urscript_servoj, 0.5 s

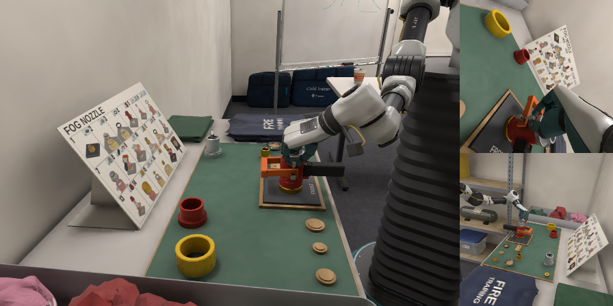R joints 44 -5 40 -52 -87 56, 566 -317 137, -36 -30 -88, 54 -84 7, 1, tips 15 35 125, 16 57 126, 6 44 69, -10 41 61, -22 40 55. Torso joints 447. Base. Camera 1227 -14 490, -72 -55 -42, -60 80 -2
servoj([0.7721, -0.0804, 0.7031, -0.9038, -1.5154, 0.9786])
rq_move(253)
set_thumb([0.015, 0.035, 0.125])
set_index([0.016, 0.057, 0.126])
set_middle([0.006, 0.044, 0.069])
set_ring([-0.010, 0.041, 0.061])
set_little([-0.022, 0.040, 0.055])
set_torso([0.447])
set_base([0.000, 0.000, 0.0000])

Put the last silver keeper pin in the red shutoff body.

servoj([0.7929, -0.0812, 0.6494, -0.9030, -1.5047, 0.9958])
rq_move(255)
set_thumb([0.015, 0.039, 0.123])
set_index([0.016, 0.053, 0.125])
set_little([-0.021, 0.040, 0.055])
set_base([0.000, 0.000, -0.0001])
